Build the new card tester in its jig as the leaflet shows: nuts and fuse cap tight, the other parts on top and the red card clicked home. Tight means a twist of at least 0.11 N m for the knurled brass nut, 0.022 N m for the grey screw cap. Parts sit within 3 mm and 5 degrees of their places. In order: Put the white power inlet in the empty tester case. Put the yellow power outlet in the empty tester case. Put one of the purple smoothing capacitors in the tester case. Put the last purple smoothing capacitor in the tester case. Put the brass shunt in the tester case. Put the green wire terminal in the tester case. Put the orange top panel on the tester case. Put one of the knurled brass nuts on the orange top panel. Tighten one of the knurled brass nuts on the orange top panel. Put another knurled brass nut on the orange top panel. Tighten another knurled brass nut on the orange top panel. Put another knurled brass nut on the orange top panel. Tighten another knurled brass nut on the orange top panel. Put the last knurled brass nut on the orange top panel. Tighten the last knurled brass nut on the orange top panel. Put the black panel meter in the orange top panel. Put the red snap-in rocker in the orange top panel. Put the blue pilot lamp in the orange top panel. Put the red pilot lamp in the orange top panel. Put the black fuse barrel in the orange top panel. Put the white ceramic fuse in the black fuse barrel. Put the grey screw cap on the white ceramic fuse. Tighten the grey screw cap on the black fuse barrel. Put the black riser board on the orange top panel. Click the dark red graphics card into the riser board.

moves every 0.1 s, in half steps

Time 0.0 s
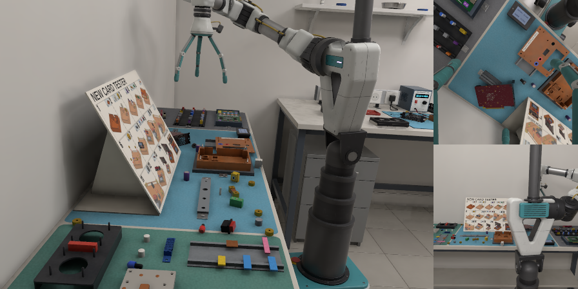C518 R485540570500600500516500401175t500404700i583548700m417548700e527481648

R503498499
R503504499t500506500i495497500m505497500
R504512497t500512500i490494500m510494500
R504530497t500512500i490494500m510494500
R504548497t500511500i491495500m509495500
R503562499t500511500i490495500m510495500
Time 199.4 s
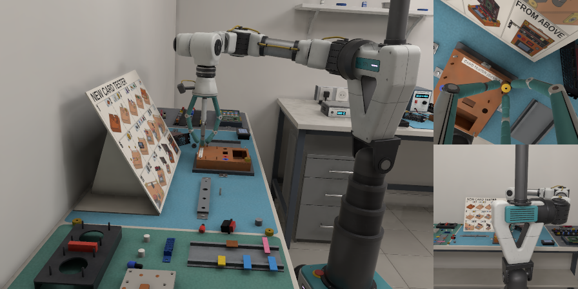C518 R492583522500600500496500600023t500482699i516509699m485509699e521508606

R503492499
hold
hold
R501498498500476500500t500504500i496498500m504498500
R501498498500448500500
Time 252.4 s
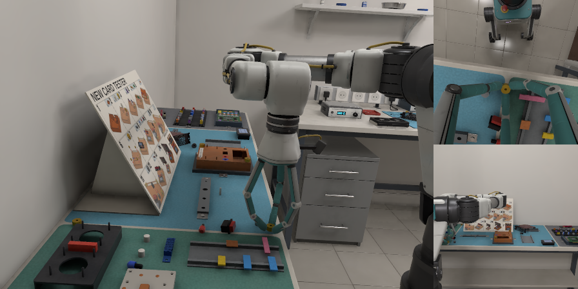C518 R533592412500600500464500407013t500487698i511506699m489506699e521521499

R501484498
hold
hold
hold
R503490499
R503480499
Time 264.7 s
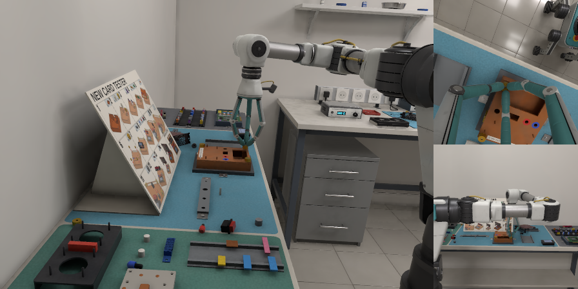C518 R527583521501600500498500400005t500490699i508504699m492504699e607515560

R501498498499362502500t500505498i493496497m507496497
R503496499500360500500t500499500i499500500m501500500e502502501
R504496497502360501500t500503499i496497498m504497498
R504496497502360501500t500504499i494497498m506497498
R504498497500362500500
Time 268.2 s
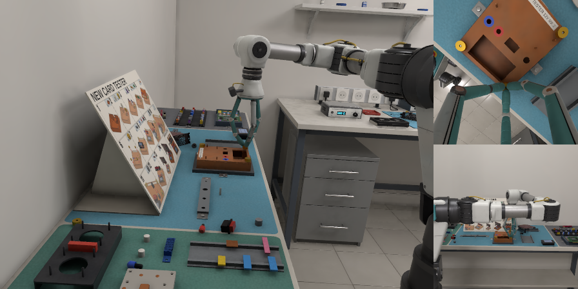C518 R527583522499600500485500599004t500491699i508504700m494504698e607515560

R504508497501642498500
R502508496501640498500
R502508496498640499500i498500500m496501503
R501508498500642500500m495501503e502502501
R503508499500642500500e506502501
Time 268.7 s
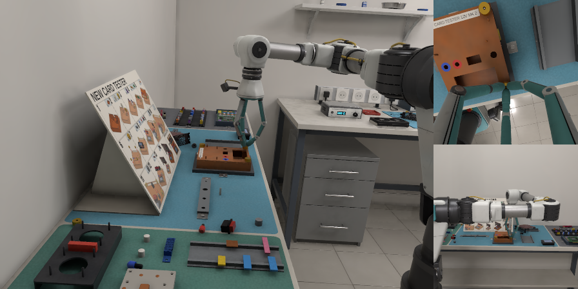C518 R527583522500600500570500572003t500491699i509504700m495504699e607515560

R501508498500642500500i497500499m494501503e500506500
R504508497500642500500m494501503
R502508496500642500500i497500499
R503508499500642500500
R501508498500642500500i496500499m493502504e504500500
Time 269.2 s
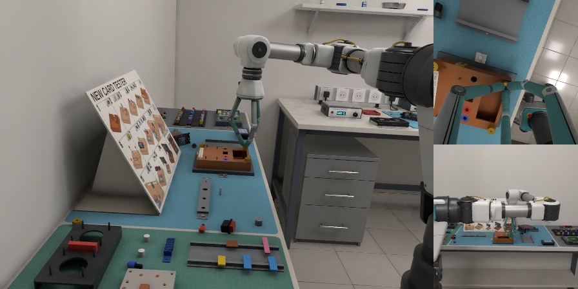C518 R527583521500600500595500467003t500491699i508504700m495503699e607515560

R501508498500642500500m492502504e504502500
R501508498501642498500e502502501
R503508499501642498500m492503504e500502500
R503508499501642498500t500501500m491503504e500502500
R503508499501642498500e500502500
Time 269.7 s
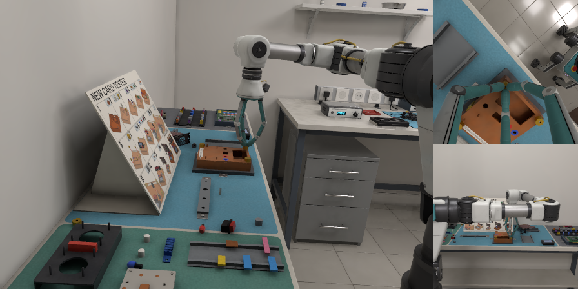C518 R527583521500600500531500405003t500491700i507505699m494503699e607515560

R503508499501642498500m491504504e500502500
R503508499501642498500
R503508499500638500500
R503508499500620500500t500502500m491505505
R503508499500598500500i499499500
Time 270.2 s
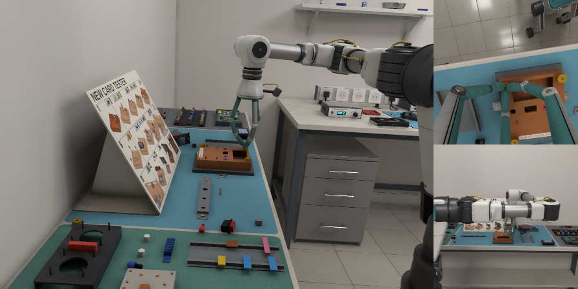C518 R527583521499600500432499427003t500491700i506505699m493503699e607515560

R503508499501562498500i499498500
Ri500498500
Rt500502499m491505504
hold
Ri500499500
R502508501i501499500
R502502501m491505504
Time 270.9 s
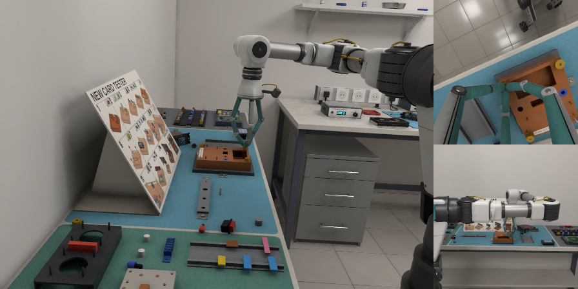C518 R527583521500600500419500442002t500493699i507504700m493504700e607514560

R502496501500498500500t500501499
R503496499500476500500t500499500m491505504
R503496499500450500500i500501500e500508500
R502498496500414500500m502499499
R502496496500386500500m507496497
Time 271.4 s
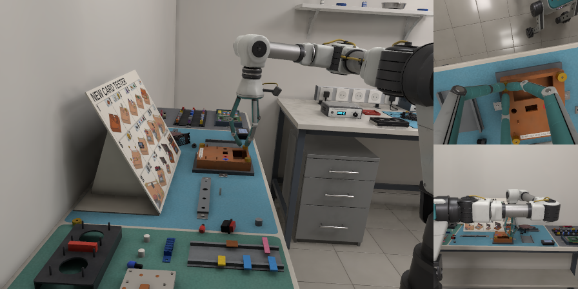C518 R527583521500600500442500418008t500492699i507504700m487507703e607515560

R504498497500368500500m507496496
R503496499500362500500m504498498e503502499
R503498499500362500500m502499499
R503498499500362500500
R502496496500360500500
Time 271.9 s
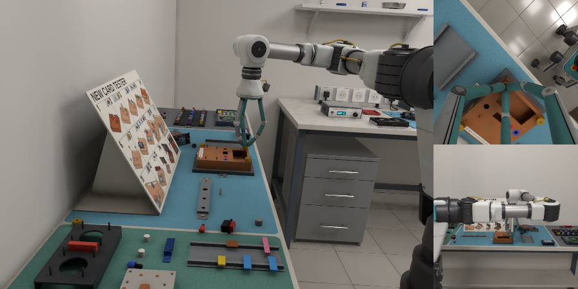C518 R527583522500600500539500408003t500492699i507504700m492504700e607515560

R502496496502360501500e504500502
R504498497502360501500
R501498498500362500500
R503498499500362500500e504502500
R501498498500362500500
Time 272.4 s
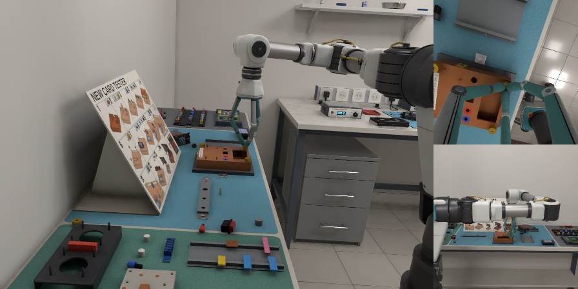C518 R527583522500600500599500485003t500492699i507504700m492504700e607515560

R504496497500360500500
R504496497500360500500e502504501
R504498497500360500500
R501498498499362502500
R501500498500362500500
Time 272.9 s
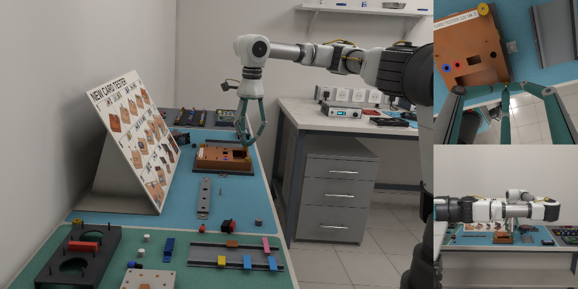C518 R527583521500600500564500577003t500492699i507504700m493504700e607515560

R501498498500362500500e506502501
R503496499500360500500
R503496499500360500500
R503496499500360500500e500504500
R504498497500360500500
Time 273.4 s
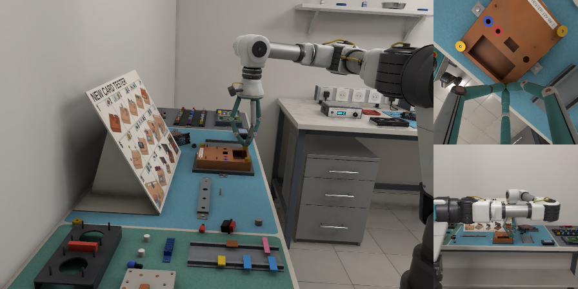C518 R527583522500600500467500594003t500492699i507504700m493504700e607515560

R502498496500360500500
R501498498500362500500
R501498498500362500500e500504500
R503496499500364500500
R503498499500382500500
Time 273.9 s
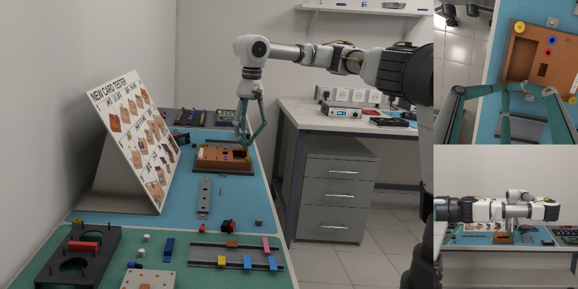C518 R527583522500600500402500521003t500492699i507504700m493504700e607515560

R503498499500406500500
R502504496500442500500
R502510496500474500500
R504510497500516500500i501500500
R504510497500550500500
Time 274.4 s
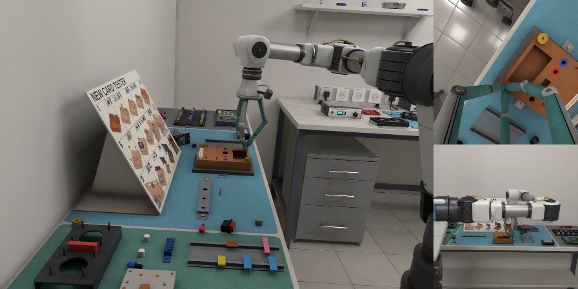C518 R527583521500600500400500494003t500492699i506504699m492503699e607515560

R503508499500590500500m501501501e504504500
R503508499500616500500m501501501e504504500
R503508499499634497500i502501501e500506500
R504508497498640499500e504502500
R504508497498642499500i502502502m500501502e504500500
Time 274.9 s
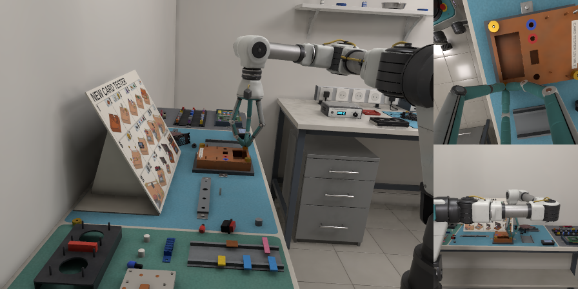C518 R527583521500600500424500564002t500492699i507503699m493504699e607515560

R504508497500642500500m500501502e504500500
R504508497500642500500i502502502e504498500
R503508499500640500500i502502502e504500500
R503508499498640499500m499501502e504502500
R503510499498642499500e504502500
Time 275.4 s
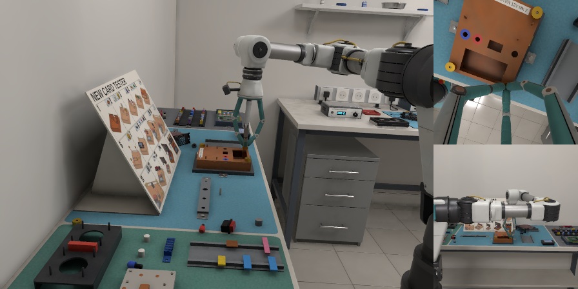C518 R527583521499600500515500599003t500492699i507504699m494505699e607515560

R503510499498642499500m498500501e504502500
R503510499501642498500e502500501
R503510499501642498500m497500501e502500501
R503510499501642498500i502503502m497501502e502500501
R504508497500642500500m496501502e506500501
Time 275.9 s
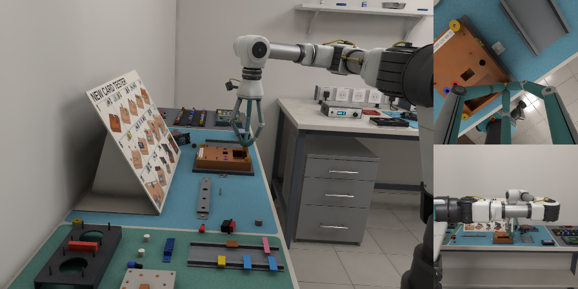C518 R527583521500600500596500528002t500492699i507503699m494504699e607515560

R504508497500642500500e504500500
R503508499500642500500e506500501
R503508499500642500500i502504502e504498500
R503508499500642500500m495501502e504498500
R504508497500642500500e500502500
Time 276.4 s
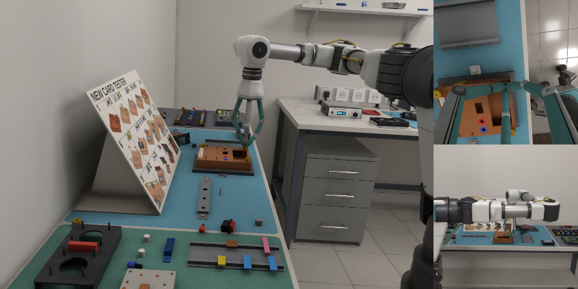C518 R527583522500600500574501432002t500492699i507503699m494504699e607515560

R504508497498642499500i502505502m495501502
R504508497498642499500
R503508499500642500500m494502502
R501508498501642498500
R501508498501642498500i503506502e502502501
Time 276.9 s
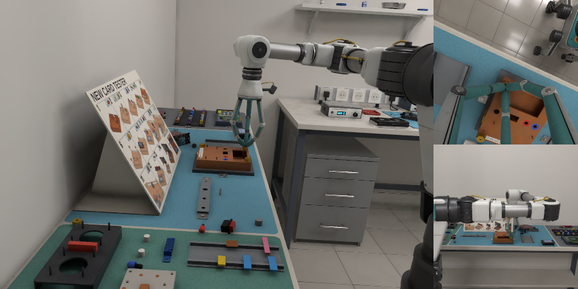C518 R527583521500600500480500402002t500492699i506503699m493504699e607515560

R501508498500638500500e504504500
R501508498500620500500i504506502e506504501
R503508499500598500500i504507502e504502500
R503508499500562500500i504507503m494502503
hold
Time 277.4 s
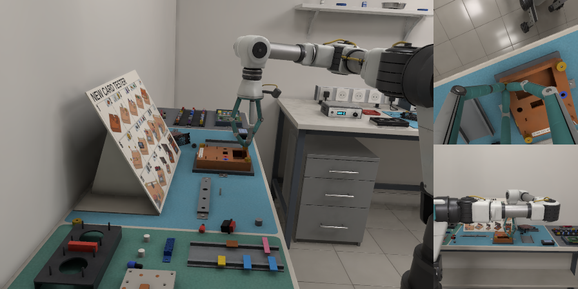C518 R527583521500600500421500438003t500492699i507504699m493504699e607515560

hold
R501508498
hold
Ri505505503
R501502498
R501496498501498498500
R501496498501476498500
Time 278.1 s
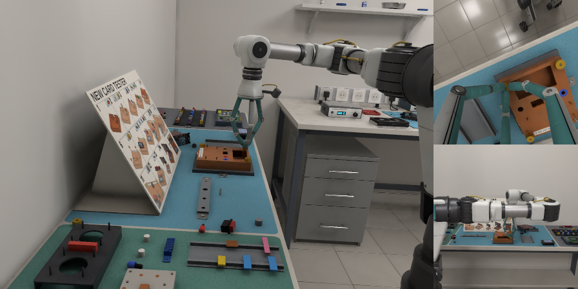C518 R527583521500600500419500442005t500492699i508507701m493504699e607515560

R503496499500450500500i499497498
R503496499500414500500i497495498m496503502
R503496499500386500500i497496498m498502501e506500501
R504496497500368500500i498498499m503499498
R502498496500362500500m504498497
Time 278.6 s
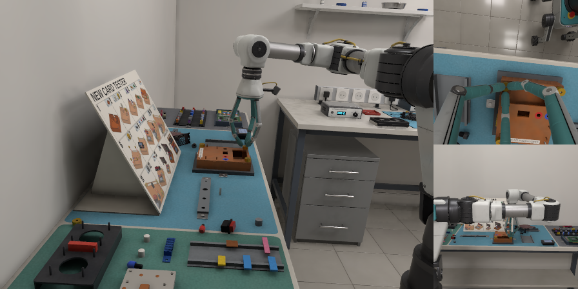C518 R527583522500600500459500409008t500492699i508505700m488506702e607515560

R504498497500362500500m504499498e500506500
R503498499500362500500
R501498498500362500500m501500500
R501498498500360500500
R502498496500360500500e500502500
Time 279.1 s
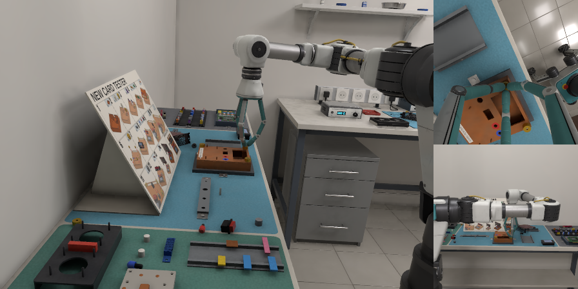C518 R527583522500600500565500424004t500492699i508505700m493505699e607515560

R504496497500360500500
R503496499499362502500
R503498499499362502500
R503498499500362500500e506500501
R504498497502360501500
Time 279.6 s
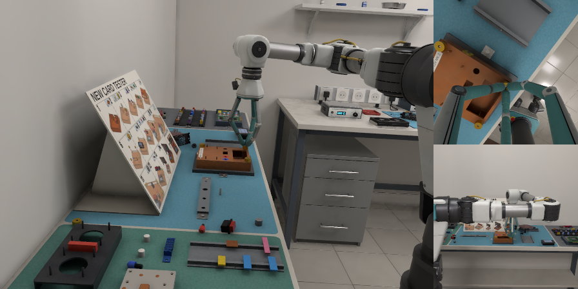C518 R527583522500600500599500516004t500492699i508505700m493505699e607515560

R502498496500360500500
R502496496500360500500e502506501
R501496498500362500500
R503496499500362500500
R503498499500362500500
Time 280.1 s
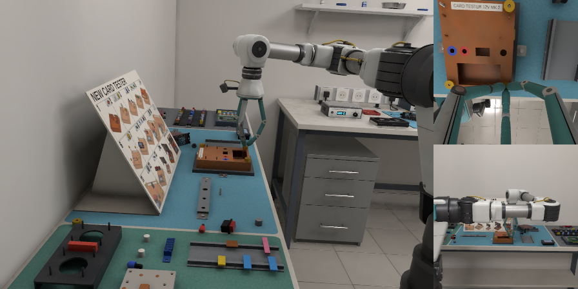C518 R527583521500600500537500593004t500492699i508505700m493505699e607515560

R503498499500360500500e506500501
R501498498499360502500
R501498498500360500500
R501496498500362500500e500504500
R504496497500362500500
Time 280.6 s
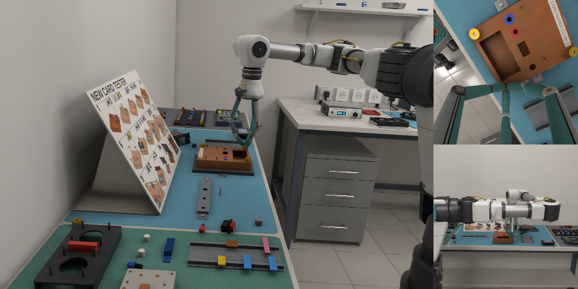C518 R527583522500600500448500586004t500492699i508505700m493505699e607515560

R504498497500362500500
R504498497500364500500
R501498498500380500500e500504500
R501498498500404500500
R503504499500442500500
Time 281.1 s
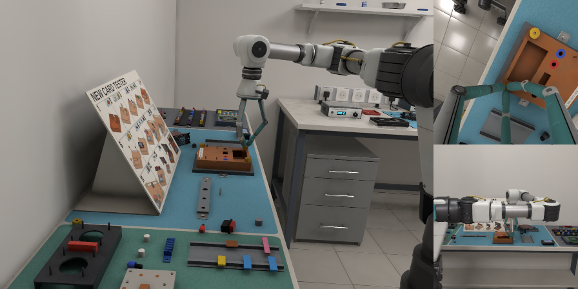C518 R527583521500600500400500500004t500492699i508505700m493505699e607516560

R503510499500476500500
R504510497500516500500
R503510499501550498500
R503508499501588498500
R503508499501616498500t500503499i497499499m503498499e502502501
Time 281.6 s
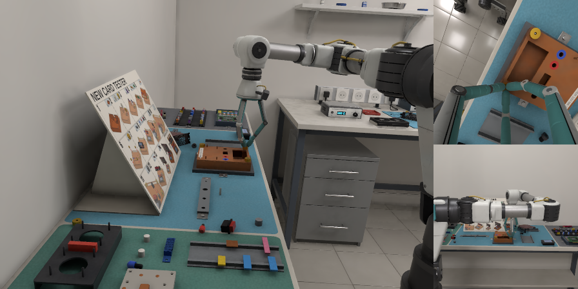C518 R527583521500600500401500512003t500492699i507504699m493504699e607515560

R504508500500634500500t500507497i492496497m507496497e503504499
R504508500500640500500t500506498e504504500
R503506499500642500500e506500501
R503506499500642500500
R503506499500642500500
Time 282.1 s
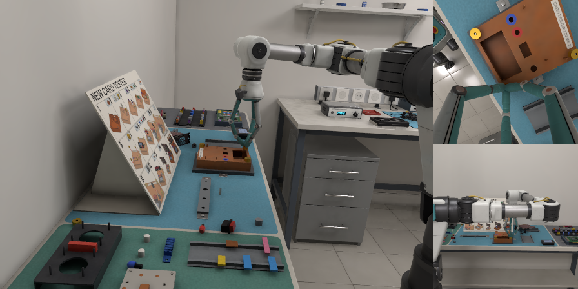C518 R527584521500600500456500590000t500494698i505503697m495503697e607515560

R503506499500642500500e506500501
R503506499500642500500
R504506500500642500500
R504506500500642500500e504500500
R504506500501642498500
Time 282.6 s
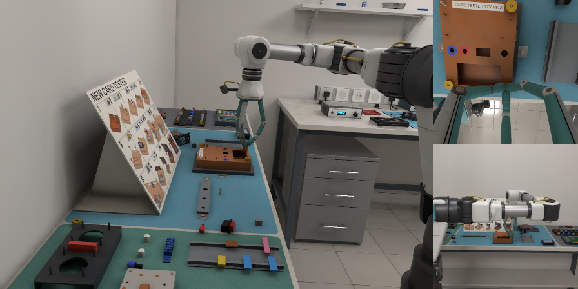C518 R527584521499600500545500589000t500494698i505502697m496503697e607515560

R504506500501642498500
R504506500501642498500e502502501
R504506500500642500500
R505506498500642500500
R505506498500642500500e500504500
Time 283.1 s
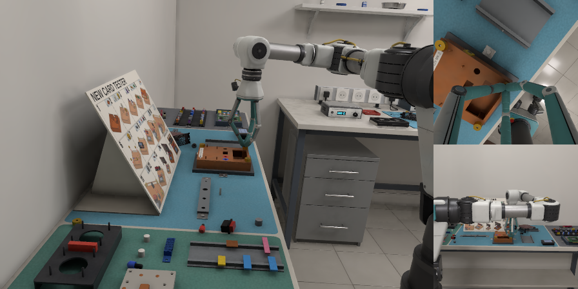C518 R527584521499600500600501508000t500493698i505502697m495503697e607515560

R505506498498642499500
R504504497498642499500
R504504497498642499500
R504504497501642498500e502500501
R504504497501642498500
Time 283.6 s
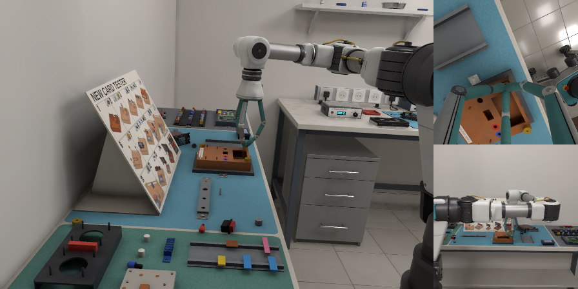C518 R527584522500600500549500413000t500493699i505502697m495503697e607515560

R504504497501642498500
R504504497498642499500e504500500
R504504497500640500500
R502504496500638500500
R502504496500620500500e500504500
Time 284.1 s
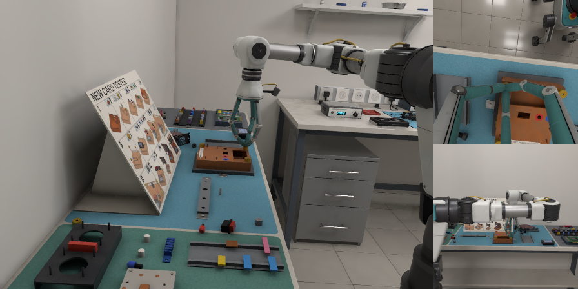C518 R527584522500600500460500408000t500493698i505502697m495503697e607515560

R502504496500598500500
R502504496499562502500
hold
hold
hold
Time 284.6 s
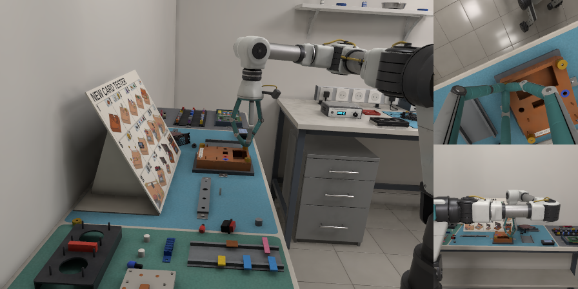C518 R527584522500600500419500442000t500493699i505502697m495503697e607515560

Rm505497499
hold
R502498496
R502492496500498500500
R502492496500476500500
R501492498500448500500
R503494499500412500500t500498501i502502502m497502502
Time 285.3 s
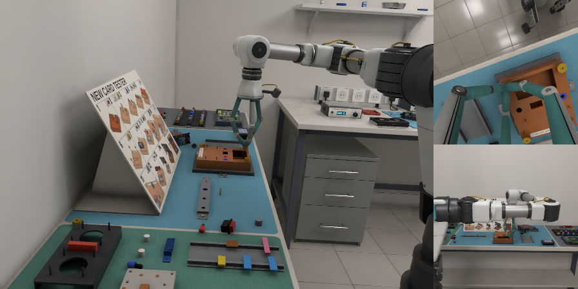C518 R527583521500600500423500436000t500494699i505502698m495503698e607515560

R503496499500386500500e500506500
R504498497500370500500m498501501
R502498496500364500500
R501498498500362500500
R501498498500360500500
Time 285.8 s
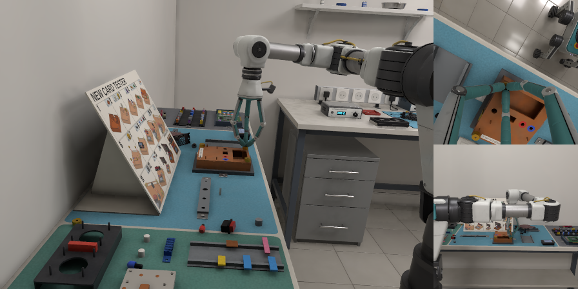C518 R527583521500600500508500400003t500492700i507504700m493504699e607515560

R503496499500360500500e504500500
R504498497500360500500
R504496497500362500500
R502496496500362500500e502504501
R503496499499362502500
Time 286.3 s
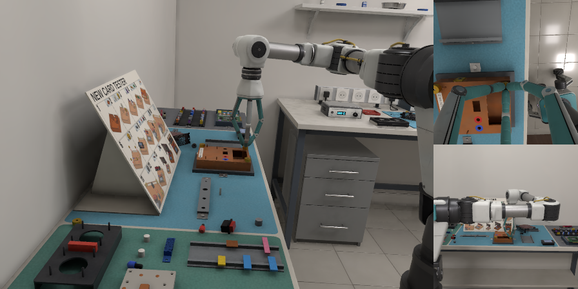C518 R527583521501600500590499456003t500492700i507504700m493504699e607515560

R503498499499360502500
R503498499500360500500e506500501
R502498496500360500500
R502498496500360500500
R501498498500362500500e502504501
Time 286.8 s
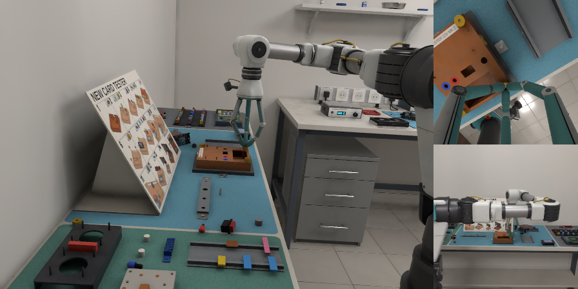C518 R527583521500600500584500554003t500492700i507504700m493504699e607515560

R503496499499362502500
R503496499499362502500
R503498499500360500500
R502498496500360500500e502504501
R502498496500360500500
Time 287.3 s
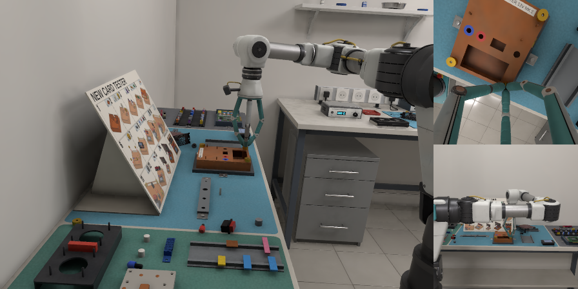C518 R527583521500600500497500600003t500492700i507504700m493504699e607515560

R501498498500360500500
R503496499500362500500
R503496499500362500500e500502500
R503496499500362500500
R501498498500364500500
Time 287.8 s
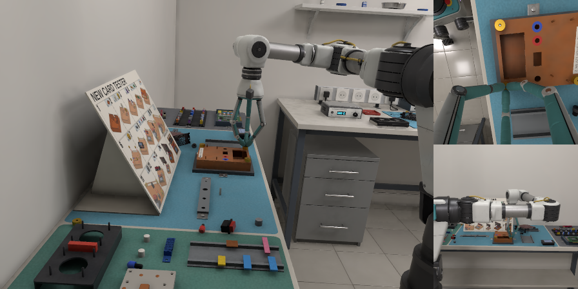C518 R527583522500600500413500550003t500492700i507504700m493504699e607515560

R501498498500380500500
R502500496500404500500e500504500
R504504497500442500500
R504510497500476500500
R503510499500516500500
